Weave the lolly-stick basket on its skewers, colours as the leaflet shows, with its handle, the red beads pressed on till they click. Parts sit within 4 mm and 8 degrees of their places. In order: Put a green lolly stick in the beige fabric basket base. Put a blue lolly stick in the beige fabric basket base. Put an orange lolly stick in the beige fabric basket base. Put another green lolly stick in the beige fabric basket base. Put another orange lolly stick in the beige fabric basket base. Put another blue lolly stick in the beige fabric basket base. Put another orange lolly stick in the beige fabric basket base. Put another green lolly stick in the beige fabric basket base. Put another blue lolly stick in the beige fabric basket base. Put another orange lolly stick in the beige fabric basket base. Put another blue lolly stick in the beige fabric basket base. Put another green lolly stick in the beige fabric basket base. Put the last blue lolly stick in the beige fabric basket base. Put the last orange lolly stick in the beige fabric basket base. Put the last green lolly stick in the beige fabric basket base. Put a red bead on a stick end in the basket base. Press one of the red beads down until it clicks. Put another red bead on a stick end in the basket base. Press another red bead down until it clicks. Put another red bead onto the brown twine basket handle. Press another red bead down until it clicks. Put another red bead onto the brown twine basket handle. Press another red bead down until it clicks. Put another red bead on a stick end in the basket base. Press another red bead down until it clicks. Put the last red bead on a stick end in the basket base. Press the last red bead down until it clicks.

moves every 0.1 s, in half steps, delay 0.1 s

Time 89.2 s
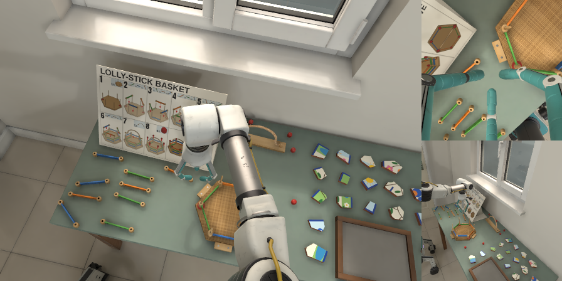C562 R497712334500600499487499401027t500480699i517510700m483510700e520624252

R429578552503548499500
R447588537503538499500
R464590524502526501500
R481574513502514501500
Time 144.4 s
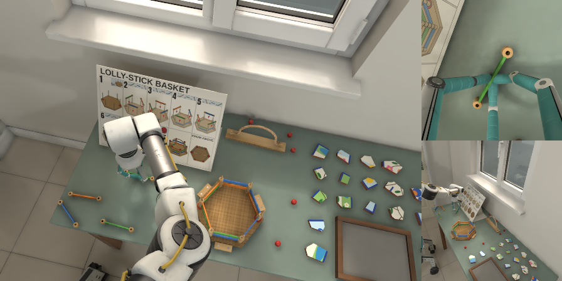C562 R451741341500600500472500404000t500494698i505504698m498505699e493640267

R514418490500490500500m536476476
R534400482498480499500e556464483
R554396472498470499500
R576400463498464499500
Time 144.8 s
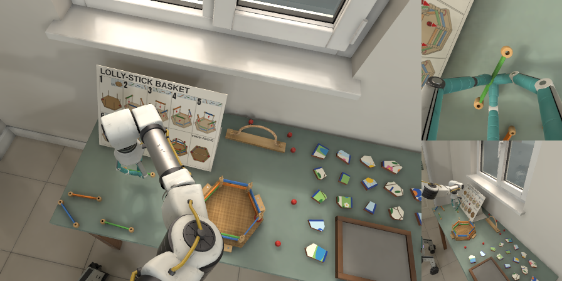C562 R454728340500600501479501402000t500494698i505504698m498505699e502635264

R591414455498458499500
R604428449498458499500
R612444445498456499500
R617456443498456499500
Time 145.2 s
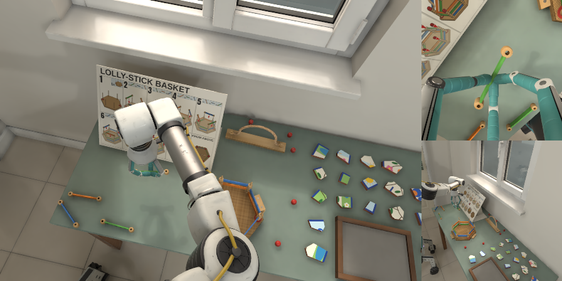C562 R470715333500600500501500400000t500494698i505504698m498505699e516627255

R619466441498456499500
R620474439498456499500
R620480439498456499500
R622486440498456499500
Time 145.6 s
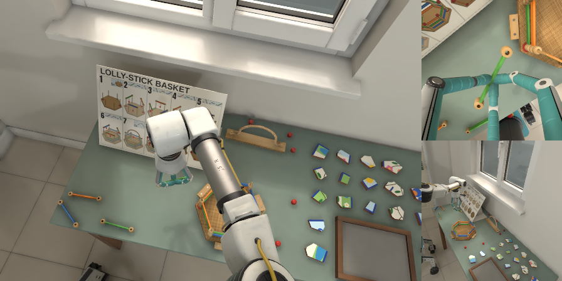C562 R489709323501600500525500403000t500494698i505504698m498505699e527622242

R622490440498456499500
R624492441498456499500
R624496439498456499500
R624496439498456499500
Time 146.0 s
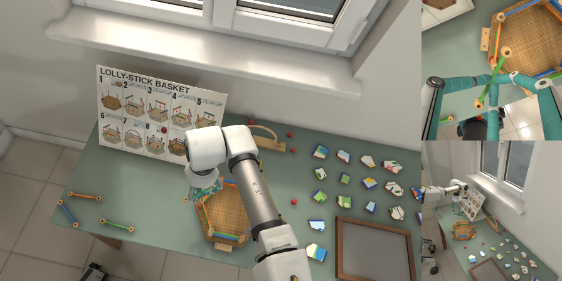C562 R510708314501600499548499412000t500494698i505504698m498505699e535618229

R622498438498456499500
R622496440498458499500
R619498441498462499500
R607500448498472499500
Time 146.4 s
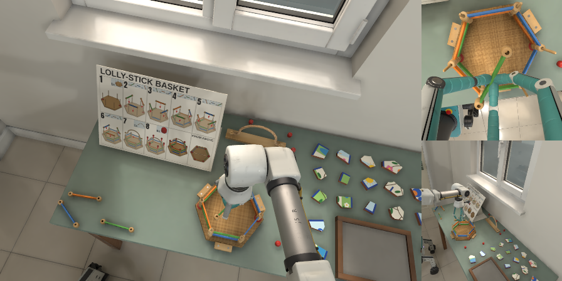C562 R530708304501600499568498427000t500494698i505504698m498505699e539615217

R587504456500482500500
R559510469
R536514481501496498500
R516512491
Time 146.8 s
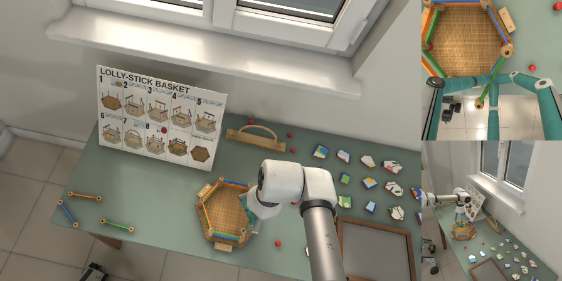C562 R544709298501600499575498434000t500494698i505504698m498505699e540614212

hold
hold
R496498499
hold
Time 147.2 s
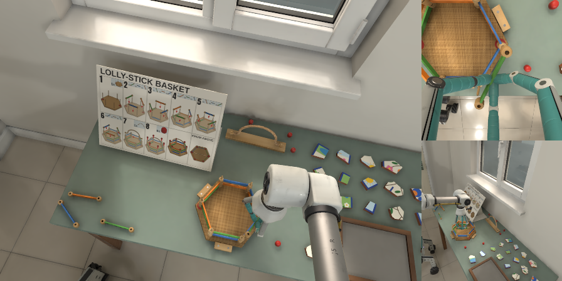C562 R545711297502600498575498434000t500494698i505504698m498505699e540614212

hold
R496500499500506500500
R494502498500514500500
R494506498500518500500
R494508498
